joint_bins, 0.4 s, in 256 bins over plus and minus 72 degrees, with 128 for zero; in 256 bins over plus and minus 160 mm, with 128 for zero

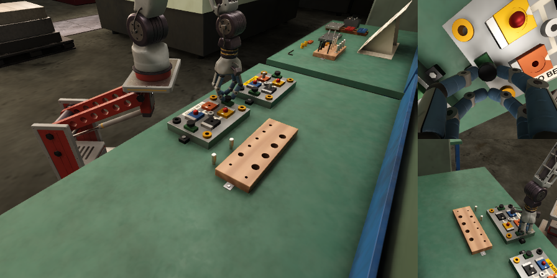R joints 33 20 133 0 27 124, 606 -213 61, 0 0 -100, -93 -38 0, 23, tips 18 -19 147, 18 20 147, -18 8 143, -18 -8 143. Torso joints 414. Base. Camera 553 -1070 503, -1 79 -61, 100 3 2

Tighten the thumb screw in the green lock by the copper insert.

127 129 125 128 129 197 15 128 128 128 128 127 128 128 128 128 128 128 128 128 128 128 128
